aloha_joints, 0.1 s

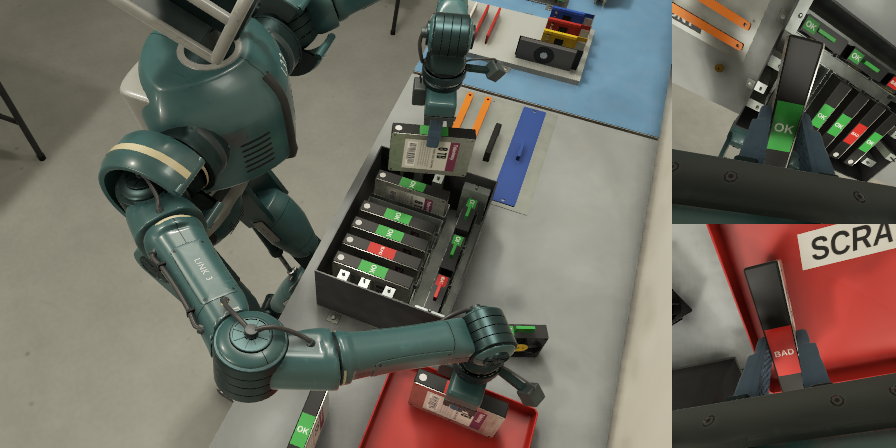R joints 98 38 -106 75 -81 81 -144, 557 -248 99, 0 0 -100, 0 -100 0, 26. L joints 111 40 -88 115 -70 97 -88, 374 129 245, 0 0 -100, 28 -96 0, 26. Torso joints 368. Base. Camera 514 -627 1017, -23 54 -81, 92 39 -1
[1.932, 0.698, -1.542, 2.003, -1.213, 1.689, -1.528, 0.23, 1.711, 0.663, -1.858, 1.316, -1.416, 1.407, -2.514, 0.23, 0.368, 0.000, 0.000, 0.000]

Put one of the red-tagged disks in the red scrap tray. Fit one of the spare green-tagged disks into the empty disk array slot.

[1.892, 0.587, -1.520, 2.028, -1.233, 1.655, -1.614, 0.00, 1.710, 0.665, -1.857, 1.320, -1.415, 1.404, -2.513, 0.00, 0.368, 0.000, 0.000, 0.000]
